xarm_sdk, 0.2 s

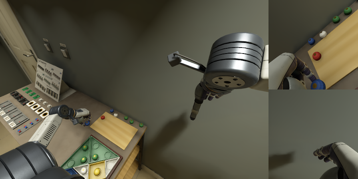R 468 5 467, 0 0 -100, 100 -9 0, 96, tips 15 -12 123, 21 106 124, 4 106 125, -13 107 122, -28 104 102. L 377 571 79, 0 1 -100, -100 7 0, 14, tips 15 -26 124, 15 -65 125, 7 -44 65, -10 -40 59, -21 -40 53. Base. Camera 123 44 750, 67 40 -62, 51 -86 0
right.set_servo_cartesian([468.3, 4.8, 467.3, -179.9, -0.1, 85.0])
right.set_gripper_position(850)
right.move_thumb(14.9, -12.0, 123.1)
right.move_index(21.1, 105.6, 124.2)
right.move_middle(3.9, 106.3, 125.3)
right.move_ring(-12.5, 106.7, 121.6)
right.move_little(-28.1, 104.4, 102.2)
left.set_servo_cartesian([377.4, 570.7, 78.5, 179.9, 0.5, -94.0])
left.set_gripper_position(121)
left.move_thumb(15.3, -25.8, 124.3)
left.move_index(14.9, -65.4, 125.2)
left.move_middle(6.7, -43.6, 65.3)
left.move_ring(-9.6, -39.7, 58.6)
left.move_little(-21.3, -39.7, 53.2)
base.move(0.0, 0.0, 0.0)

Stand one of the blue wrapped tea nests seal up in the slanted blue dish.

right.set_servo_cartesian([468.9, 4.8, 467.3, -179.9, 0.0, 85.0])
left.set_servo_cartesian([325.5, 544.5, 79.3, 179.9, -0.3, -106.0])
left.set_gripper_position(1)
left.move_thumb(15.3, -31.4, 123.3)
left.move_index(15.9, -59.0, 124.3)
left.move_middle(6.7, -44.6, 63.8)
left.move_ring(-9.7, -40.7, 57.6)
left.move_little(-21.1, -40.5, 52.2)
base.move(-0.1, 0.0, 0.0)
